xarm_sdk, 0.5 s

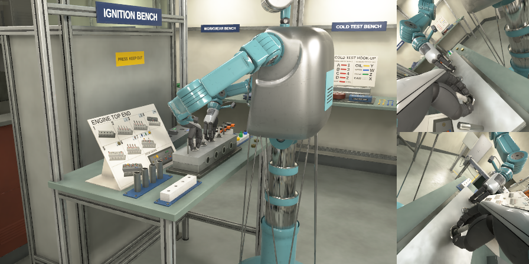R 367 -23 105, 1 -1 -100, 0 100 -1, 22, tips 15 29 124, 24 65 125, 6 66 125. L 364 149 106, 0 1 -100, 2 100 1, 22, tips 15 -28 124, 24 -65 125, 7 -66 126. Base. Camera -393 1513 572, 46 -85 -25, -88 -48 0
right.set_servo_cartesian([366.7, -23.2, 105.3, -179.4, 0.3, -180.0])
right.set_gripper_position(195)
right.move_thumb(15.0, 28.5, 124.0)
right.move_index(23.8, 65.3, 125.3)
right.move_middle(6.4, 65.9, 125.4)
left.set_servo_cartesian([363.5, 149.2, 106.2, 179.2, -0.2, 179.0])
left.set_gripper_position(198)
left.move_thumb(15.5, -28.0, 123.8)
left.move_index(23.8, -65.2, 125.2)
left.move_middle(6.6, -65.5, 125.7)
base.move(0.0, 0.0, 0.0)

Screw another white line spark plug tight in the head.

right.set_servo_cartesian([366.3, -20.8, 105.6, -179.6, -0.1, -120.7])
right.set_gripper_position(197)
right.move_thumb(15.0, 28.7, 124.0)
right.move_index(23.8, 66.0, 125.3)
right.move_middle(6.3, 66.1, 125.1)
left.set_servo_cartesian([362.7, 144.5, 106.7, 180.0, 0.1, 237.1])
left.set_gripper_position(203)
left.move_thumb(15.4, -27.0, 124.3)
left.move_index(23.9, -64.6, 125.1)
left.move_middle(6.6, -65.5, 125.8)
base.move(-0.1, 0.0, 0.0)
